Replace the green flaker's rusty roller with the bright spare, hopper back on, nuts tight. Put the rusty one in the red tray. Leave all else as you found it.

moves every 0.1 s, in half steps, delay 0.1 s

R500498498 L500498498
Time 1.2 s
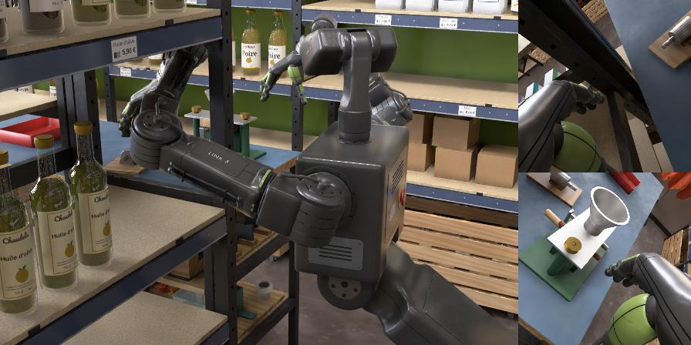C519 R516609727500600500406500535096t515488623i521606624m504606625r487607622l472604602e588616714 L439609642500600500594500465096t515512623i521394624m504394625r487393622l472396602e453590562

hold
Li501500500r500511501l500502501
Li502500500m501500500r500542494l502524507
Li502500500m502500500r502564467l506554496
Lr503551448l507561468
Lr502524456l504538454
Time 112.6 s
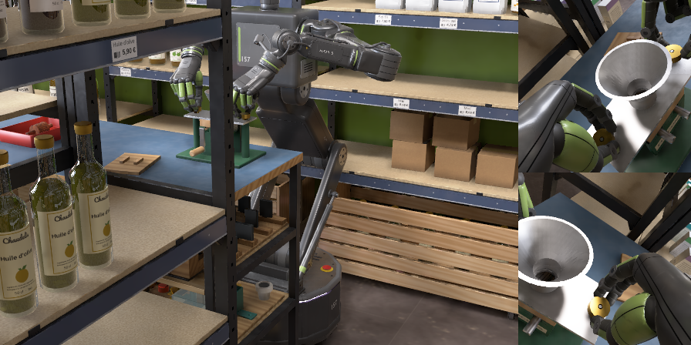C519 R455616739518598492460500409018t514531624i524565625m506564625r490543556l478542551e399575817 L488617720490598517585500553012t516467623i523444622m506435624r490457556l478459551e586588744

L505498490500512500500t491473488
Rt515529487m499485493 L503498490500516500500
Rt515528488i496481493 L503496490498524500500t490476489i500501500m500513495
Rt515527489m499486494 L503496490498526500500t490478490i500499500m499512495
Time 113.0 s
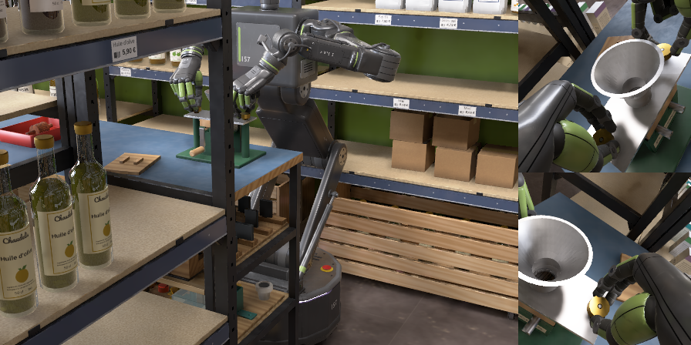C519 R455616739518598492460500409018t514532624i525565625m506564625r490543556l478542551e399575817 L488617720492598519590500543011t517467623i523444623m507436624r490457556l478459551e584589743

Rt514526489i496482493 L503496490500516500500t490480491m499510496
Rm500487494 Lt490481492i500498501
Rt514525490m500487495 L505496488t489481492i499503499m500509497
Lt489479491i499505498m500510496
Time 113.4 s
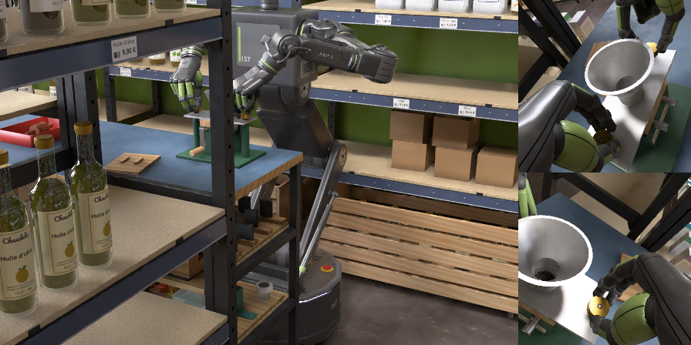C519 R455616739518598492459500409018t515531624i525565625m506564625r490543556l478542551e399575817 L488617720493598520594499534012t518467623i523443623m506436624r490457556l478459551e583589743

L502498500500500500500
Li500503499
L502498498
Lt490480491m500511496
L502498502
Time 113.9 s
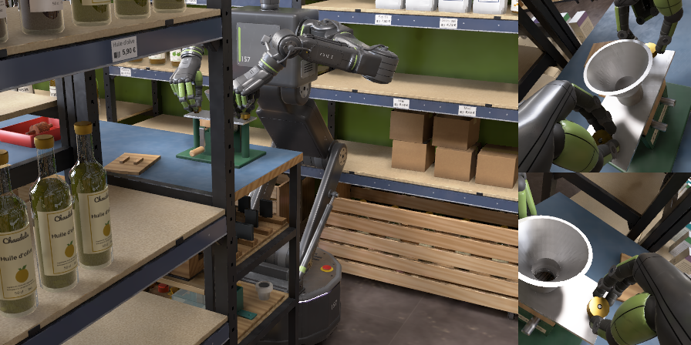C519 R455616739518598492459500409018t515531624i525564625m506564625r490543556l478542551e399575817 L488617721493598520594500534010t517466623i523446622m506436624r490457556l478459551e583589743

hold
Lt491481492
L502498494t493483493
Lm499510496
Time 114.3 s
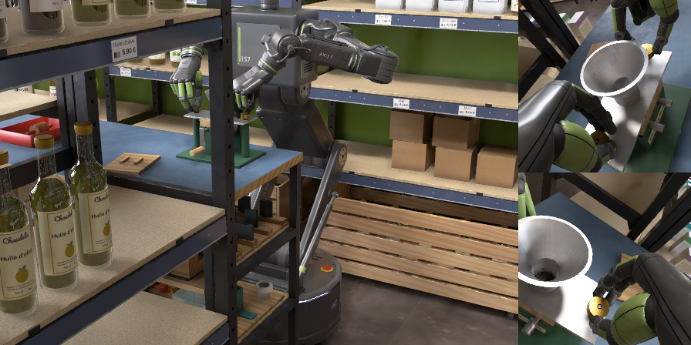C519 R455616739518598492459500409018t515531624i525564625m506564625r490543556l478542551e399575817 L488617722493598520594499534008t513464622i523447622m507436624r490457556l478459551e584589743

Lt495485494m499509496
L503496486t497493498m500504499
Rm499488495 L505496480498500500500t500501500m500499500
Rt513525491 L505496480t499502500i500497500m500497500
Ri496483494 Lt496503499i500495500m500496499
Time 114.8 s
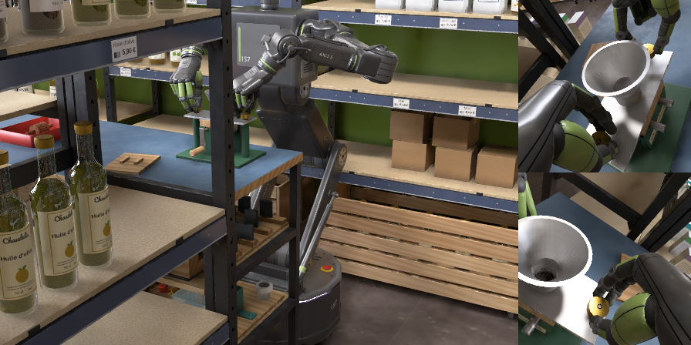C519 R455616739518598492459500409018t515531624i525564625m506564625r490543556l478542551e399575817 L488617720494598520594500533012t518468624i523447622m507435625r490457556l478459551e583589743

Rt513524490m500489495 L507498490498498500500i500495501m500496500
L507498492t493501499i500497500m500499500
Lt492499499
Rt514526489i496482493m500488494 Lt493497499
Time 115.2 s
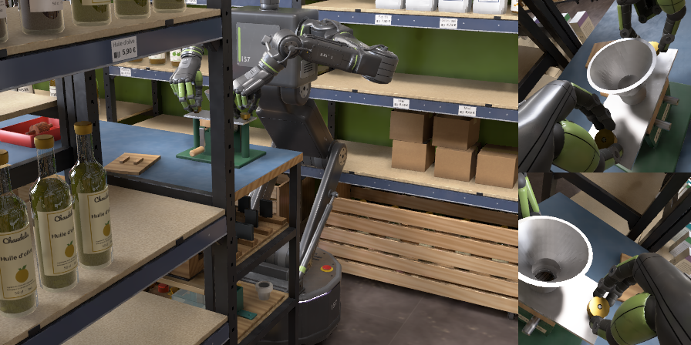C519 R455616739518598492459500409018t514531624i525564625m506563625r490543556l478542551e399575817 L489617719493598519594500534022t515473623i523440623m507432625r490457556l478459551e583589743

Rt514529488i496481493m500487494
Rt514531487m500486494 Lt496496498
Rt514531486i496480492 L502496500498488500500t498495498i500502500
Rt514531487 L502496500498474500500t498494498
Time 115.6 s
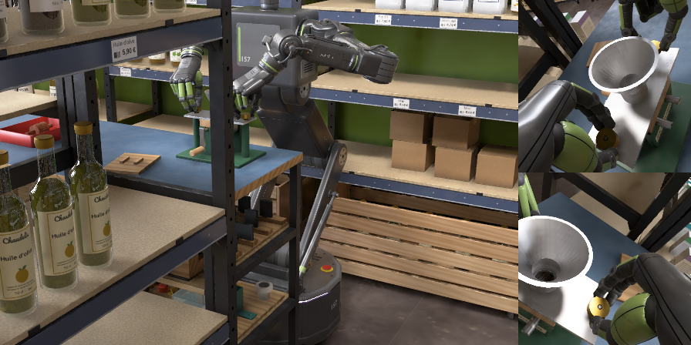C519 R455616739518598492460500409018t514531624i524564625m506563625r490543556l478542551e399575818 L489617719493598519594500535023t511473623i523439623m507432624r490457556l478459551e584589743

Rt514530487i497481493m499487494 L502496500500464500500t499494498
Ri498481493 L502498500500462500500t500493498i499503499
L502498500500462500500t501493499
Rt514529488m500488495 L502496500500462500500t503493499
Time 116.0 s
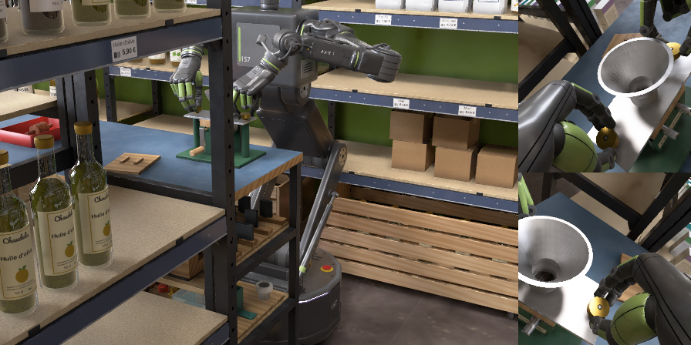C519 R455616739518598492459500409018t514531624i523564625m506563625r490543556l478542551e399575818 L489617719489598516582500557021t509472622i523440623m507432624r490457556l478459551e586588744

L502496500500460500500t504493499i499503499
Rt514528488 L504496500498460500500t505493499i499504498
L504498500498460500500t506493499
Ri497482493 L502498502500462500500t507492499
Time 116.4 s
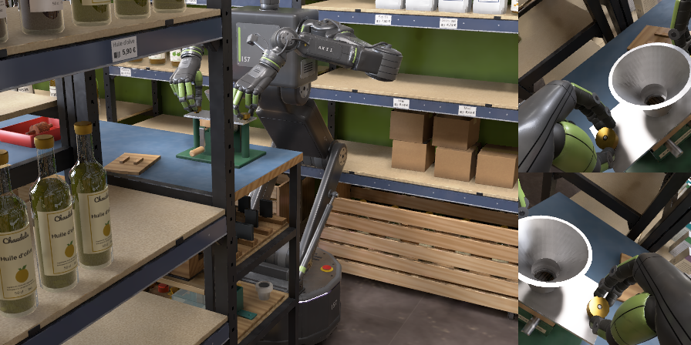C519 R455616739518598492459500409018t515531624i524564625m506563625r490543556l478542551e399575818 L489617719484598512563500577021t508472622i524438623m507432624r490457556l478459551e586588744

L502496502500462500500t508492499i499506498
L502496504500462500500i499507498e482492493
L500498504500462498500t509492498
L502498502500462498500t506492498i498508497
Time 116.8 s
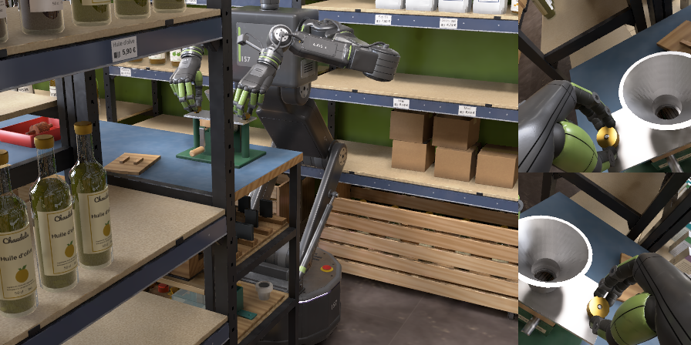C519 R454616739518598492459500409018t515531624i524565625m506563625r490543556l478542551e399575818 L489616719481598508539500592020t514471623i524438623m507432625r490457556l478459551e582587742

L504498502500462500500t504492498
L504498502498462500500i498508497
L506498502500462498500
L508498501500462498500t501493498
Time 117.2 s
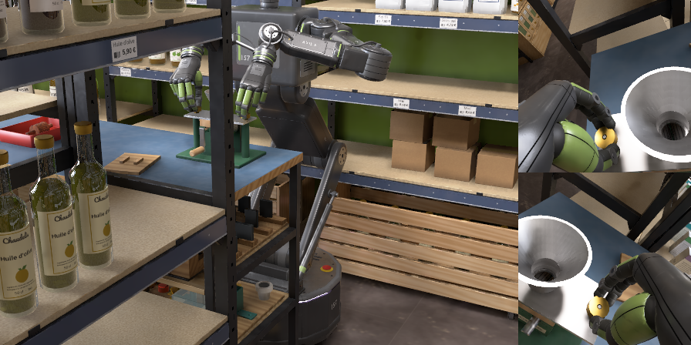C519 R454616739518598492459500409018t515531624i524565625m506563625r490543556l478542551e399575818 L488616719480598502513500599018t517469623i523440623m507431625r490457556l478459551e576587740

L510498501500474498500m500502500
L510498501500488500500t499496498i498507497
Lt498496498
Lm499503499
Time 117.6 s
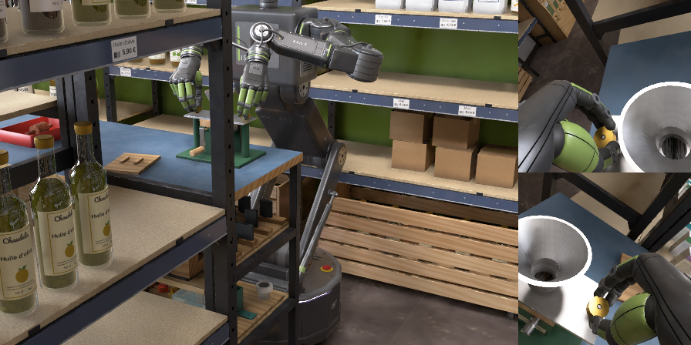C519 R454616739518598492460500409018t515531624i524565625m506563625r490543556l478542551e399575818 L488616719479598499498500600017t516468622i523441622m508431625r490457556l478459551e573587739

Lt499501501i499499502m499502500r500502505l500502504
Lt500505502i501498503m499501500r500503510l501502509
Lt500505502m499500500
L510500501500502498500t500494500i500499500m499504499l501500504
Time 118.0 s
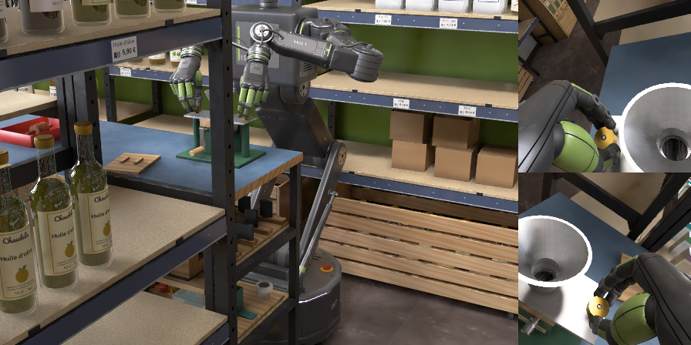C519 R454616739518598492460500409018t515531624i524565625m506563625r490543556l478542551e399575818 L488616719479598499497500600022t515472624i524439625m506431625r490460564l479461559e573587739

Lt502478494i498507497m499512496r500500499l500500498
L506500502502510498500t503467487i497515494m499517493r500500497
L506500500502522498500i497517493m500516493l501500497
L506498500500530500500t502469486i497518493m500517493r500500497l501499498
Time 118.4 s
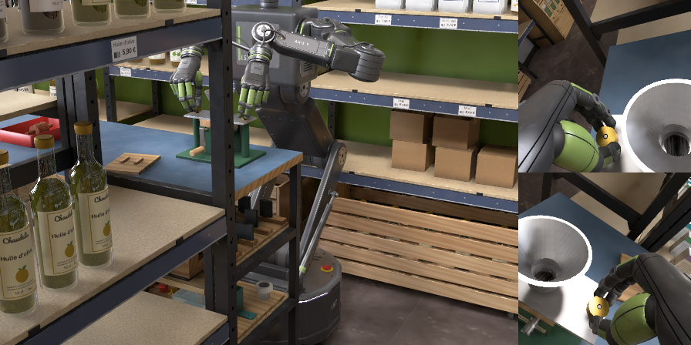C519 R454616739518598492460500409018t515531624i524565625m506563625r490543556l478542551e399575818 L488616719480598501505500600017t517468624i524438625m505435624r490460563l479461557e575587740

L506498500500534500500r500500497l501499498
L504498500500536500500l500500498
L504498500500536500500t498470486m500515494r500500497l500500498
L502498502500536500500
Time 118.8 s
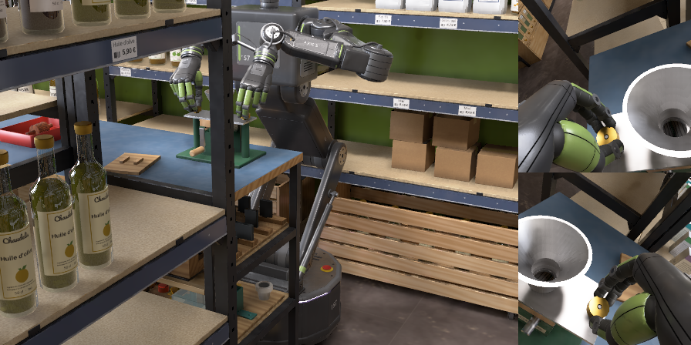C519 R455616739518598492459500409018t515531624i524565625m506563625r490543556l478542551e399575818 L489616719481598505529500596016t522468624i523438625m505436624r490460560l479460554e581588742

L502498502502536500500t494470487i498516494m501513495r500499497l500499498
L502498502502530500500t492471487l500499498
L502496502500520500500t490472487
L504496502500514500500t489474489i498512496r500499499l500499499
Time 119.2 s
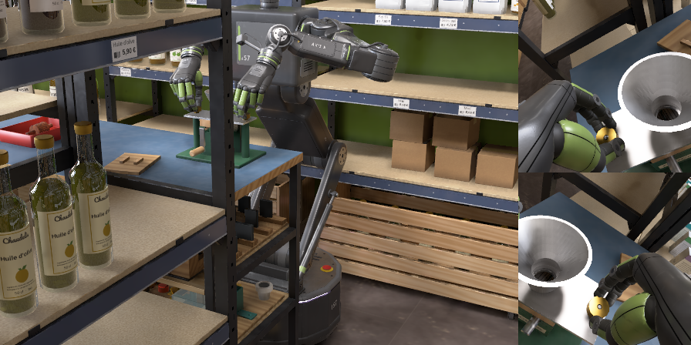C519 R454616739518598492459500409018t515531624i524565625m506563625r490543556l478542551e399575818 L488617719483598509548500588013t522467623i524441624m506436624r490459557l478459552e584588743

L506496500500512502500t489476490i498510497m500512496l500499499
L506496500500512500500t488478491i498508497m500511496r499499499
L506496500500512500500t487480492r499499499
L506498498500512500500t486483492i499507497m500510496
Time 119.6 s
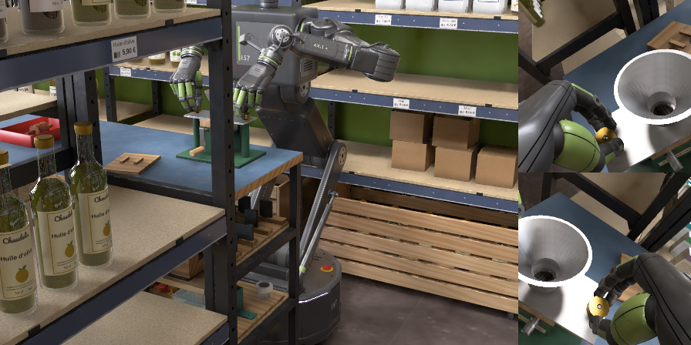C519 R454616739518598492459500409018t515531624i524565625m506563625r490543556l478542551e399575818 L488616719483598510555500583013t521466623i523441624m506436625r490458556l478458551e585588744

L508498499500512500500t487484493i499506498m500509496r500499500
L508498499500512500500t487483493
L508498497500512500500t486479491i499507497m500511495
L508498497500512500500t487475489i499510497m500514495
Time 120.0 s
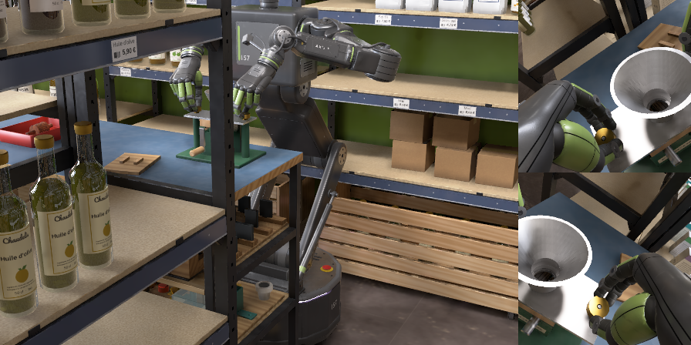C519 R454616739518598492459500409018t515531624i524565625m506563625r490543556l478542551e399575818 L488616719484598512562501579014t521467623i523441624m506435624r490457556l478458551e586588744

L508496497500512500500t487474488m500514494
L508498495500518498500i499507498m500515494
L508498495500526498500t486477489i499504498m500514495e502492500
L506498494500526500500t486479491i499502499m501512496
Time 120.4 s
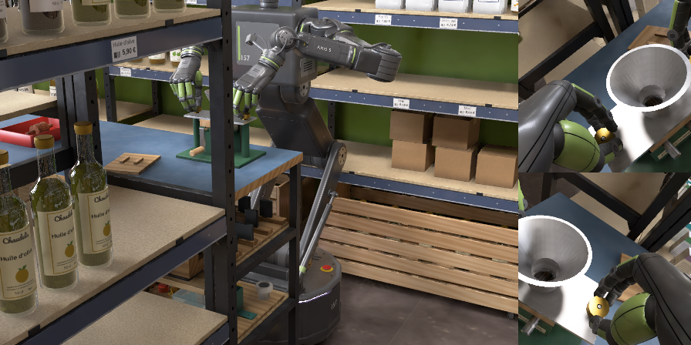C519 R454616739518598492459500409018t515531624i524565625m506563625r490543556l478542551e399575818 L488616720486598514572500570012t521466623i524444624m505435625r490457556l478458551e586588744

L506498494500518500500t487481492i499501500
Rt514528488i497480492m499489495 L506498494500514500500t488482492i499502499m501511496
L506498496500512500500t488483493m500511496
L507498492500512500500t490486494i500500499
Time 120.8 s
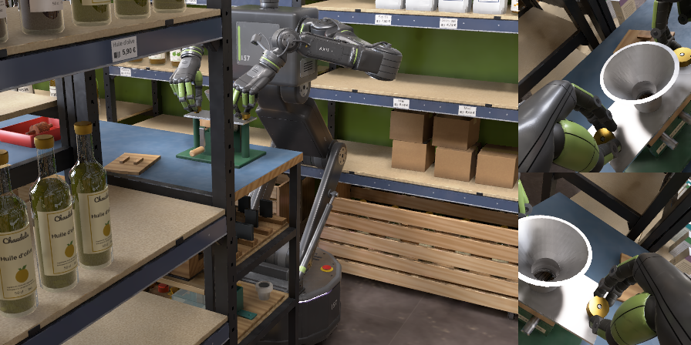C519 R454616739518598492459500409018t515531624i524565625m505563625r490543556l478542551e399575817 L488616720488598516579500561012t518466623i523443624m507434625r490457556l478458551e586588744

L507498490500512500500t490485494m500512495
L507498490500518500500t489483493i500501500
L507498490498526500500t489480492i498507498m500513495
L507496490498532500500t490479491m499513495
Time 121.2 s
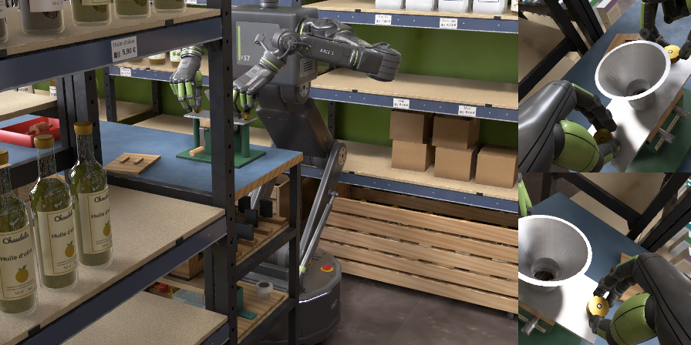C519 R454616739518598492459500409018t516531624i524565625m505563624r490543556l478542551e399575817 L488617720490598518587500549010t519465623i523444623m507436625r490457556l478458551e585589744

R506498500500500500500 L507496490500532500500t489481491m499512495
Rt513529488i496478492 L507498488500524500500t488483492i500503499m499511496
Lt489485493i500502499m499510496
L509496489t489486494m499509497
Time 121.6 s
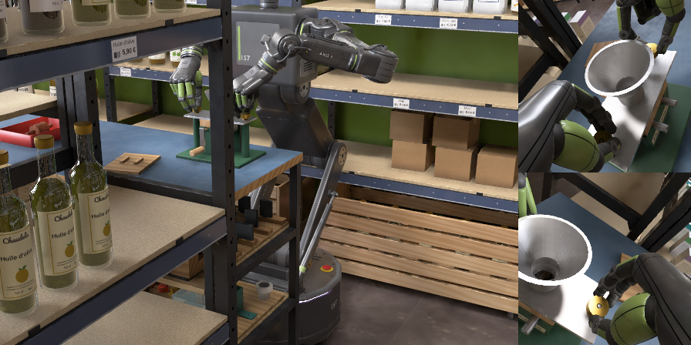C519 R454616739518598492460500408017t516532624i524565625m505562624r490543556l478542551e399575818 L488617720494598520594500534008t520464623i523446623m507437624r490457556l478458551e583589743

Lt489487495i499500500m499508497
Rt513527489i496479492m501490497 L502500500500500500500t489488495
Li500501500
L504498496
hold
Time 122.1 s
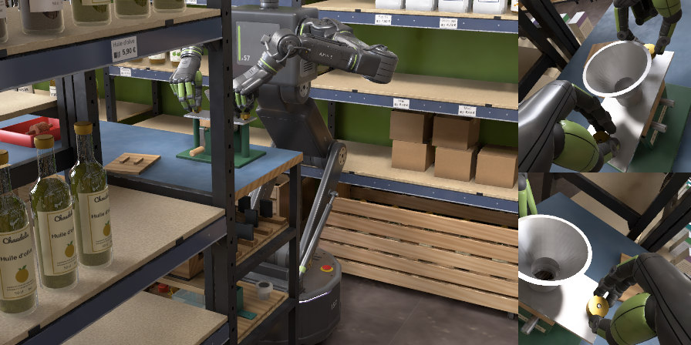C519 R454616739518598492460500408018t516531624i524565625m506563625r490543556l478542551e399575818 L488617721493598520594500533008t518464623i522446623m507436624r490457556l478458551e583589743

hold
L502498500500500500500
hold
hold
R506498500
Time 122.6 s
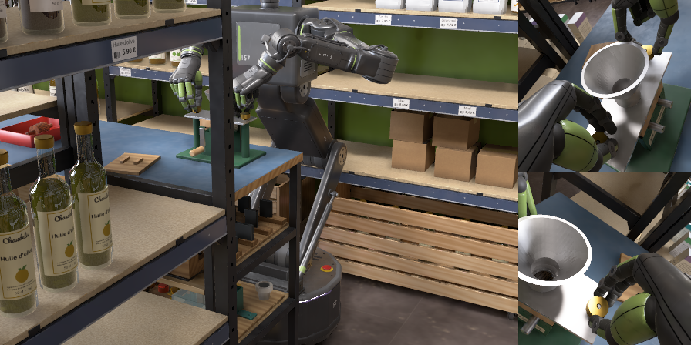C519 R454616739518598492460500408018t516531624i524565625m506563625r490543556l478542551e399575818 L488617722494598520594499533007t515464623i523446623m507437624r490457556l478458551e583589743

Rt512527489i496481493 Lt494491496m500506497
Rt512525490i497482493m500491496 L507498488t497496499m500503499
Rt512524491m500492497 L509496481498498500500t500501500m500499500
L511496481496498500500t499502500i500497500m500498500
Rt511523491 Lt497504500i500495501m499496500
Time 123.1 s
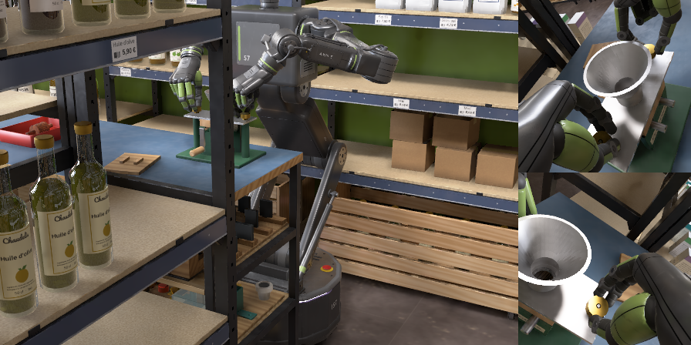C519 R454616739518598492460500408018t516531624i524565625m506562625r490543556l478542551e399575818 L488616720494598520594499533010t520466623i523446623m507435625r490457556l478458551e583589743

L509498491t494510500i501486501m499491500r500502502l500501501
Lt493512500i501484501m499491500r500501504l501502505
Rt511525490i496481493 Lt492511500i501486501m500497500r500503505l500501504
Lt498505500i500494501r500501506l501502504
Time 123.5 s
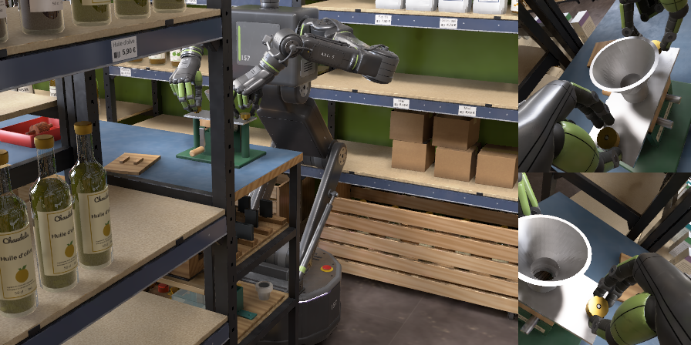C519 R454616739518598492460500409018t516531624i524565625m506562625r490543556l478542551e399575818 L489616719493598519594500534036t514478624i524428624m506427625r490459560l478460554e584589743

Rt511527489m500491496 Lt501500501i500500501m500502501l501502503
Lr500499503l501501503
Lr500500502
Rt512528489i497480493 Lr500500502l500500502
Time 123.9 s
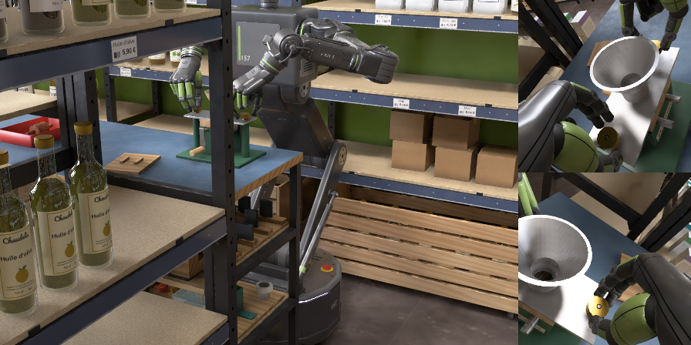C519 R454616739518598492460500408018t515531624i523565625m506562625r490543556l478542551e399575818 L489616719494598519594500534035t515478624i524428625m506428626r490460565l479461559e584589743

Rt512528488
Lr500500501l500500501
L502498502500488500500
Rt511527489m500491497 L502498502500474500500
L502498502500466500500
L502498502500464500500
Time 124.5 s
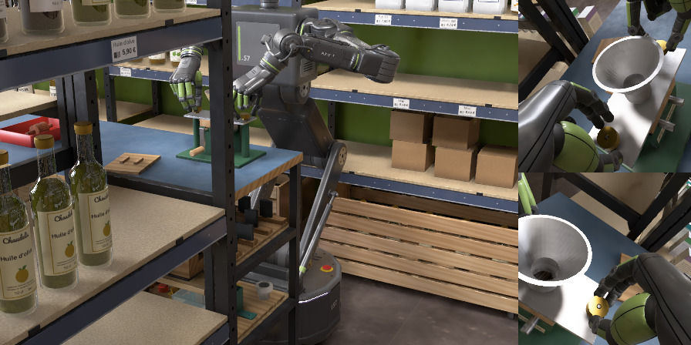C519 R454616739518598492460500408018t515531624i524565625m506563625r490543556l478542551e399575818 L489616719491598518589500545035t515478625i524428625m506428626r490460566l478461559e585589744

Rt511525490i497481493m500492497 L502500502500464500500
L502498502498464500500
L502498504498464500500
L502498504500464500500
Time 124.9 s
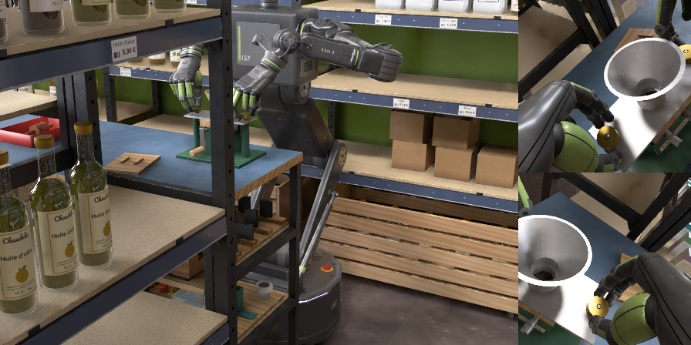C519 R454616739518598492460500408018t515531624i523565625m506563625r490543556l478542551e399575818 L489617719487598514574500567035t515478625i524428625m506428626r490460566l478461559e587588744

L502500502500464500500
L500498502500464500500
L500498502500464500500
L502498504500464500500
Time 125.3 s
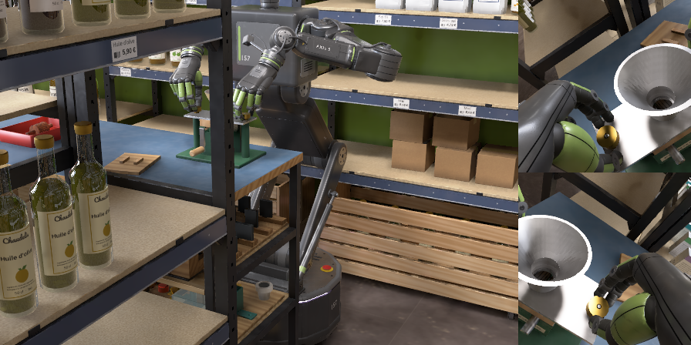C519 R454616739518598492460500408018t515531624i523565625m506563625r490543556l478542551e399575818 L489617719483598511553500585035t515478625i524428625m506428626r490460566l478461559e585588744

Rt511524491 L502498504500464500500e484496493
L502500504500464500500
L502500502498474500500
Ri497482493
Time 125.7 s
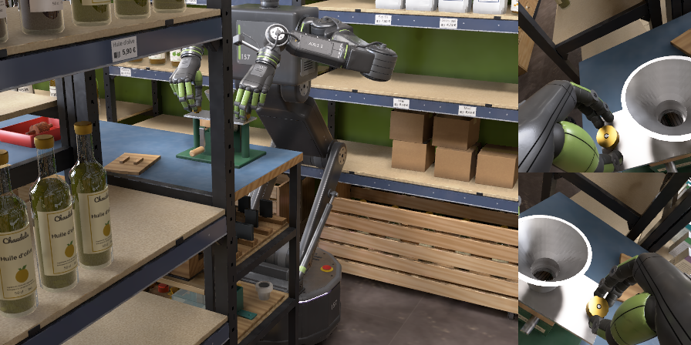C519 R454616739518598492460500408018t515531624i523565625m506563625r490543556l478542551e399574818 L489617719481598506529500596035t515478625i524428625m506428626r490460566l478461559e581588742

L502498502500498500500
hold
Lt500497500i500503500m500503500
Rt511525490i497481493 Lt500489500i500510500m500505500
Lt500495500i500505500m500505500
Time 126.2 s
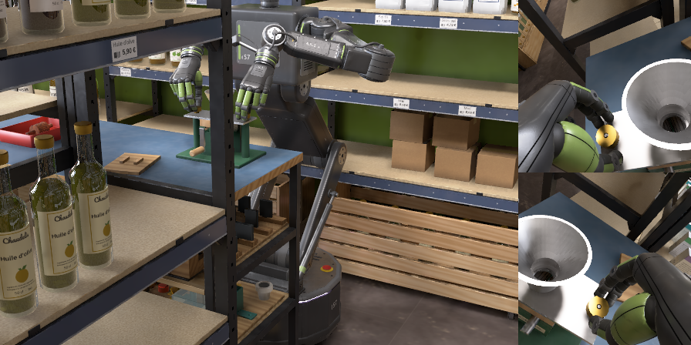C519 R454616739518598492460500408018t515531624i523565625m506563625r490543556l478542551e399574818 L489617719481598505527500596032t515477625i524430625m506430626r490460566l478461559e581588742

L502498500t500495500i500506500m500506500
Rt511526490 L502498500500502500500t501498499i500502499m500502499
L504498502t502481494i499510497m499508496r500500498l501499499
Lt504466486i497516494m499515493r500500497l501500497
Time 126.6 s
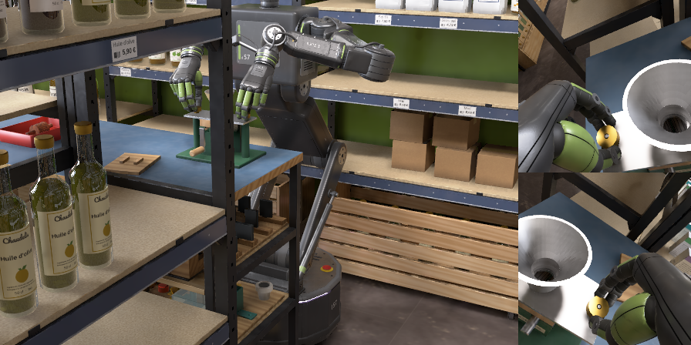C519 R454616739518598492460500408018t515531624i523565625m506563625r490543556l478542551e399574818 L489617719481598505528500596022t515472625i524436625m506434625r490460566l478461559e581588742

L502496502500510500500t505460480i497520492m499519491l501500497
L502496500500522500500t505462481r500500497l501500497
L500496500500530500500t504466484i497518493m500516493r500500497l501500497
L500494500500534500500t503463482i496519493m500517493
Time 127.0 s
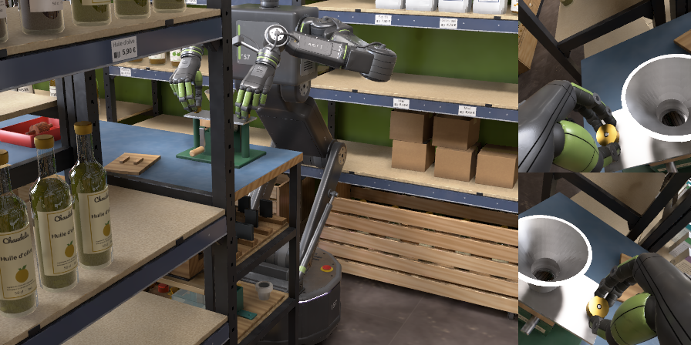C519 R454616739518598492460500408018t515531624i523565625m506563625r490543556l478542551e399574818 L490617719482598507538500593017t517468624i525437625m505436624r490460562l479461556e584588743

L500494500500536502500t501465483m500516493r500500497l500500498
L498496502500536502500t499467485i496518494m500515494l500500498
L500496502500534500500t498469487i496515495m500513495r500499497
L500496502500534500500t496472488i497514495m500511496l500499498
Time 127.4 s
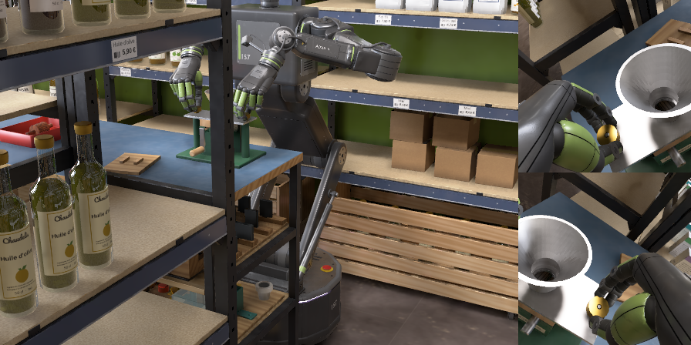C519 R454616739518598492460500408018t515531624i523565625m506563625r490543556l478542551e399574818 L489617719484598512560500580016t520469624i524438625m505437624r490460559l479461553e586588744

L500496502500536500500t495474489i498513495m500509496
L500496502500536500500t493477491i499512496m501507498r499499499
L500496502500528500500t491478492l500499499
L502494502502520502500t490477491r500499499
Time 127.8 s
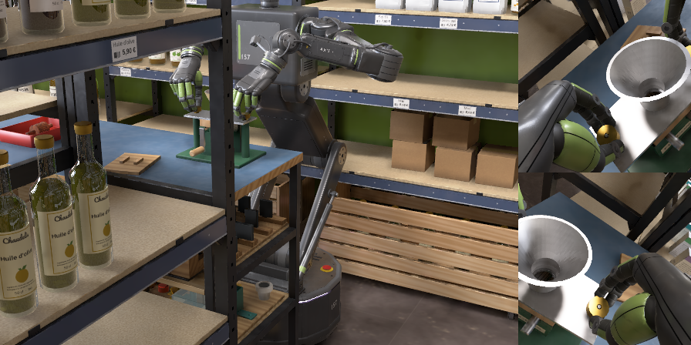C519 R454616739518598492460500408018t515531624i523565625m506563625r490543556l478542551e399574818 L489617719488598515578500563016t522469624i524437625m505437624r490459557l479460552e587589745

L502494502500514500500t489478491i498511496r500499499
L502496500500512500500t489479492i498509497l500499500
L502496500500512500500t488480492r500498499
L502496500500512500500e500496498
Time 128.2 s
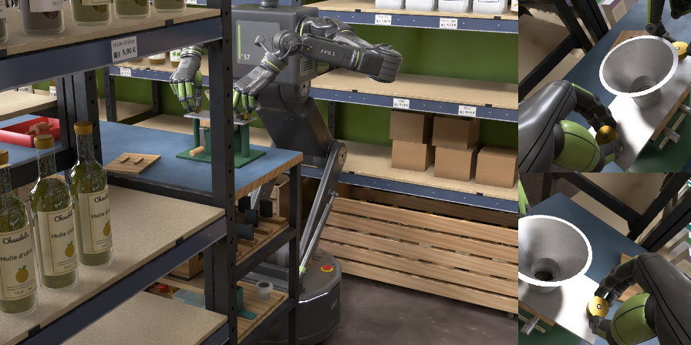C519 R454616739518598492460500408018t515531624i523565625m506563625r490543556l478542551e399574818 L489617719489598516584500555016t521468624i524439625m506436625r490458556l478459551e586589745

L502496500500512500500t487479491
L504496500500514500500
R502498502500500500500 L502498500500496500500
Li499503499m500510496
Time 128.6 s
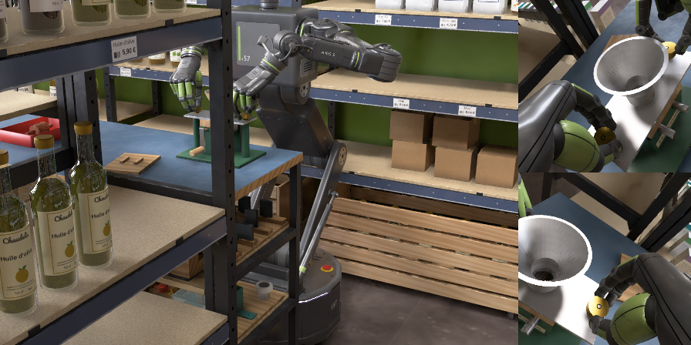C519 R454616739518598492460499408018t515531624i523565625m506563625r490543556l478542551e399575818 L488617720490598517588500548013t518467624i523443624m507435625r490456556l478458551e586589744

hold
Rt509525490
hold
Rt505514496i499489497m500495499 Lt494489496i500501499m500506498
R504498500t501501500i500499500m500499500 L509498491t499499500i500501500m500501500
Rt500498500i500502500m500502500 L511496487t500502500i500498500m500498500
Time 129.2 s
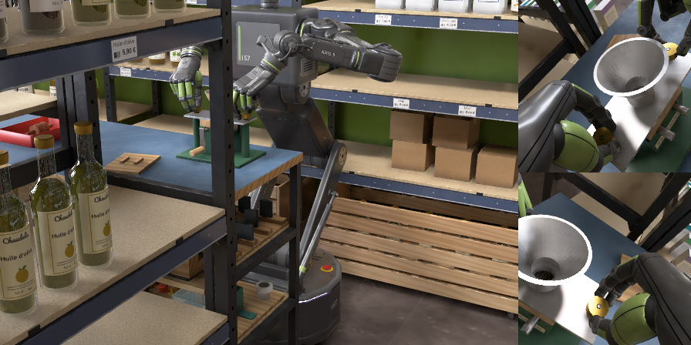C519 R454616739518598492460499408019t515531624i523566626m506563625r490543556l478542551e399575818 L488617720489598517586501551014t517468624i523442624m507435625r490456556l478458551e586589744

R506496500t501496500i499504500m500504500 L511496487t499504500i500496500m500496500
R506490502t501491500i499509500m500510500r500499502l500499501 L513490487t497509499i500490500m500491499r500501502l500501501
R500474504t501478499i500520499m500522499r500498504l500499504 L513474489t495522499i501476500m499481500r500502504l501502503
R491454511t500482500i501515500m500519500r500497504l500499503 L516454495500492498500t496521499i500475499m499485500r500504505l501503504
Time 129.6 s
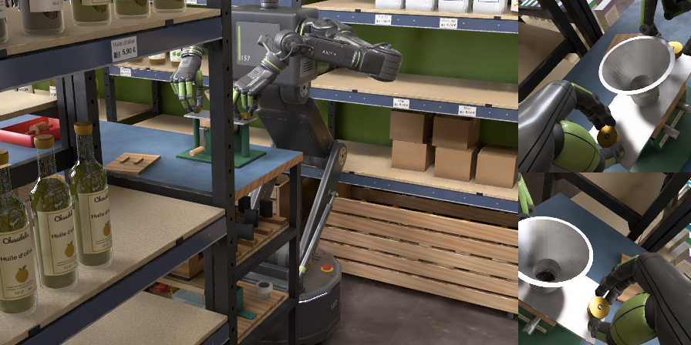C519 R455615739518598492460500408033t515524624i523573626m506570625r490542557l478541551e399574818 L490616717489598517586501552030t518475624i524433625m507428625r490457557l478459551e587588744

R484438523500498500500t500489500i501508500m500511500r500499505l501499505 L524436504500482498500t498513500i500483500m499491500r500502506l501501505
R481432537m501501500 L535432509498474500500t500503501i499497501
R479438547500498500500i500499500r500500503l500500503 L545436513498472500500i500503501r500499503l500501503
R483450547r500500502l500500502e480474533 L547448511500476500500r500500502l500500502
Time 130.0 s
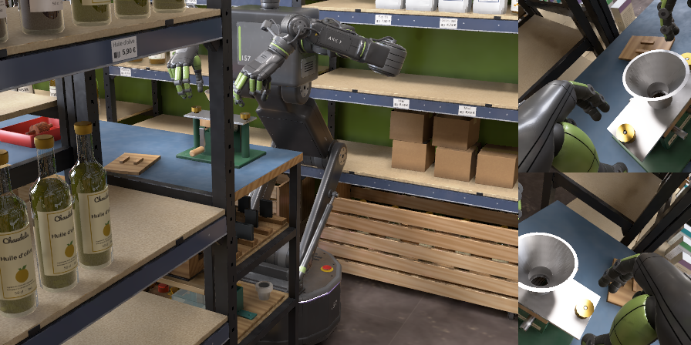C519 R452602744518598492461499408061t515509624i524585626m506585625r490541562l479540557e396568823 L496603717487598514578501563063t515492624i524413625m506415625r490460563l479460557e591582746

R487464537500498500500r500500502l500500502e484480527 L537462509502482498500t500499500r500500502l500500502
R492476524r500500502e491486517 L522476506502490498500i500501500
R493490512r500500502 Lr500500501
L500496502
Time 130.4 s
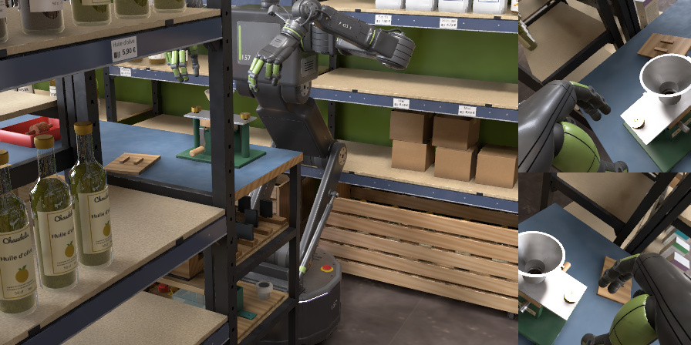C519 R450596751518598492462499408060t515509624i524584626m507584625r490540565l478540559e393565827 L503596719486598514570500572060t515491625i524415625m506415625r490460565l479461559e595580748

Rr500500501l501499501
hold
hold
hold
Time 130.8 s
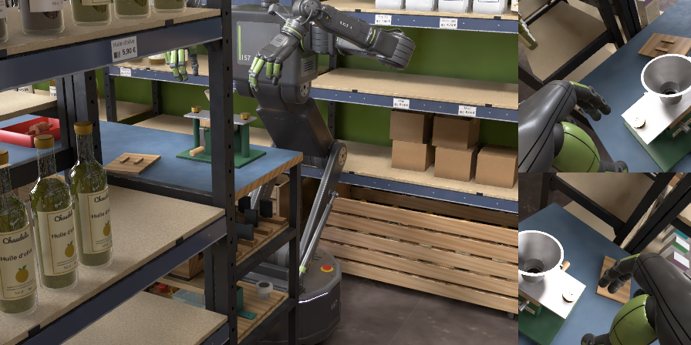C519 R449596751518598492462500408060t515509624i524584626m507584625r490540566l479539560e393565827 L503596719486598514570500571060t515491624i524416625m506415625r490460565l479461559e595580748

hold
R500498502
hold
hold
